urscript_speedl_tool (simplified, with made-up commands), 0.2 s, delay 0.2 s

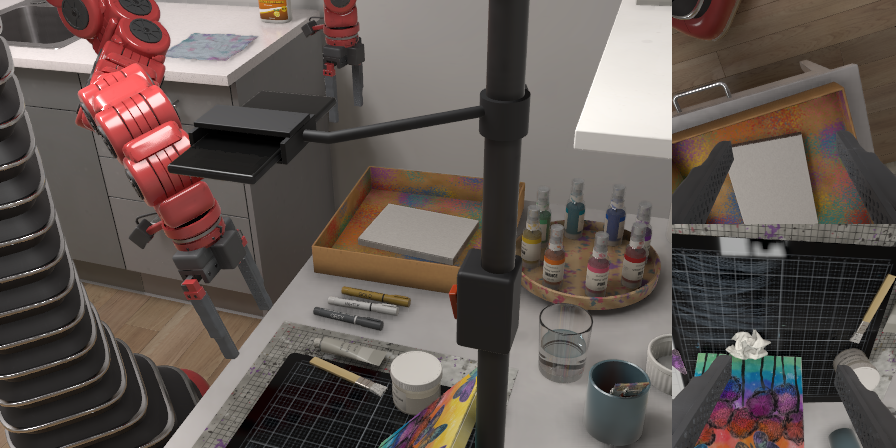R -154 610 792, 27 96 -1, 40 -10 91, 80. L -21 615 1490, 0 100 0, 55 0 83, 80. Camera 849, -3 51 86, 100 7 0

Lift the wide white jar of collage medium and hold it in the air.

right: speedl(in_tool([-0.012, 0.076, 0.015, -0.33, -0.28, 1.19]), a=5)
right: rq_move(0)
left: speedl(in_tool([-0.095, -0.089, 0.017, -0.02, -0.02, 1.37]), a=5)
left: rq_move(0)
